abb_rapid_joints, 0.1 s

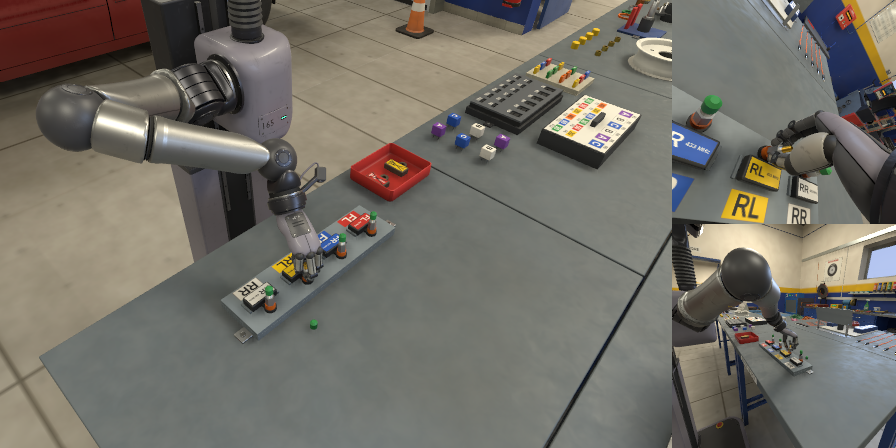R joints 140 63 34 137 59 68 -85, 427 -191 903, -1 0 -100, 95 -31 -1, 7, tips 13 30 104, 20 48 105, 5 52 105, -8 34 53. Torso joints 715. Base. Camera 830 -577 1524, -49 55 -68, 72 69 4
MoveAbsJ [140.0,63.0,34.3,137.1,58.5,68.0,-84.8], vmax, fine, tool0;
g_MoveTo 7.0;
Set_thumb [12.6,30.3,104.3];
Set_index [20.0,48.1,105.0];
Set_middle [5.4,51.5,105.2];
Set_ring [-8.3,33.9,53.5];
Set_torso [714.6];
Set_base [0.0,0.0,0.0];

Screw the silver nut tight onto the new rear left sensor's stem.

MoveAbsJ [132.8,48.7,41.5,131.3,70.5,83.4,-52.4], vmax, fine, tool0;
g_MoveTo 0.0;
Set_thumb [13.8,38.1,101.6];
Set_index [19.4,45.5,104.0];
Set_middle [5.1,46.8,103.4];
Set_ring [-8.3,33.5,52.2];
Set_base [0.0,0.1,0.0];
